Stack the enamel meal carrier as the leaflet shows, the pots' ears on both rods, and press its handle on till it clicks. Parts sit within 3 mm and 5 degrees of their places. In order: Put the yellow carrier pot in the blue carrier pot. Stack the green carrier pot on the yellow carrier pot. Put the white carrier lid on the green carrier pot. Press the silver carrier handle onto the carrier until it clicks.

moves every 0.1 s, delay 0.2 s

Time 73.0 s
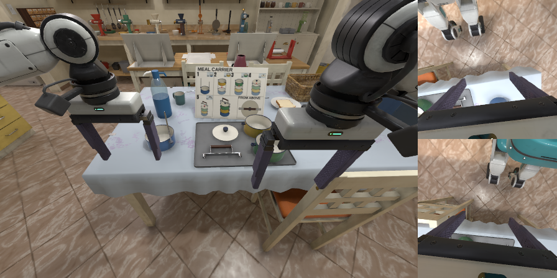C542 R541573294500600500400500500128e609536284 L448577317500600500400500500128e385525278 E500542

hold
B503500504
B510500515
B519500529
L499501501 B528501543
B536502554
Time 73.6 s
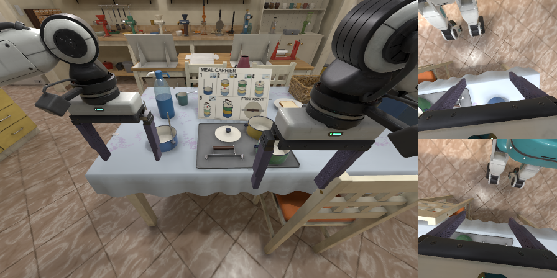C542 R541573294500600500400500500128e609536284 L448577317500600500400500500128e385525279 E500542

R499500501 B542503563
L499501501 B547503569
R499500501 B549503573
L499500500 B548503573
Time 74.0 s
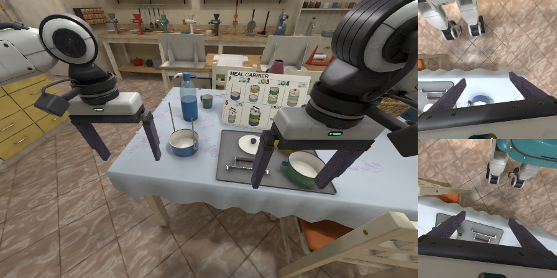C542 R541573294500600500400500500128e609536284 L448577317500600500400500500128e385525278 E500542

B545503570
B542503564
B536502555
B529501543
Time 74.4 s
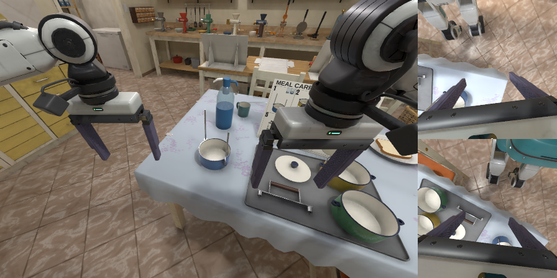C542 R541573294500600500400500500128e609536284 L447577317500600500400500500128e385525278 E500542

L501500499 B520501530
B510500516
R501500498 L501500500
hold
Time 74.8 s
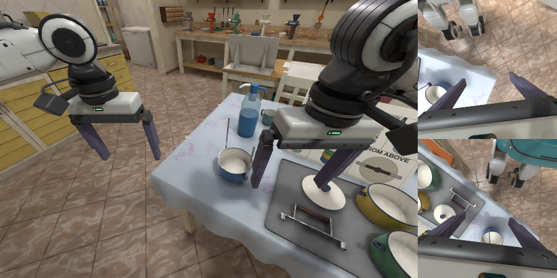C542 R541573294500600499400500500128e609536283 L448577317500600500400500500128e385525278 E500542

hold
hold
L500500500
hold
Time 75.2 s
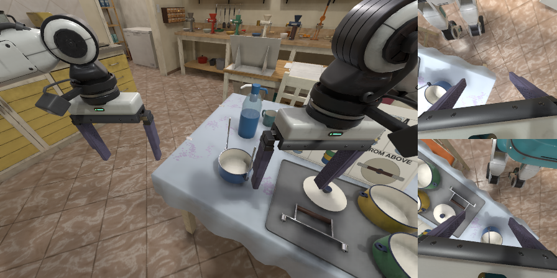C542 R541573294500600500400500500128e609536283 L448577317500600500400500500128e385525278 E500542

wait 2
E498500
E481500
E452500
E418500
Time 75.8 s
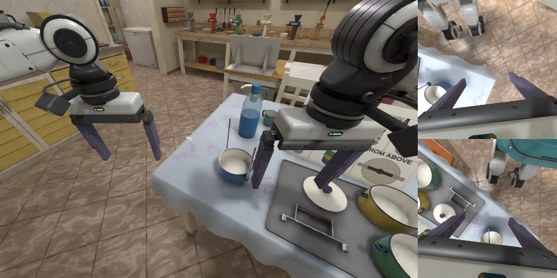C542 R541573294500600500400500499128e609536284 L447577317500600500400500500128e385525278 E500542

E395501
E388501
E402501
E432500
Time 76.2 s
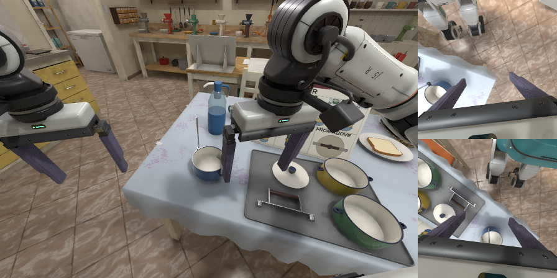C542 R516573305500600500406500466128e584536318 L421577294500600500406500466128e375525236 E480542

hold
hold
hold
hold
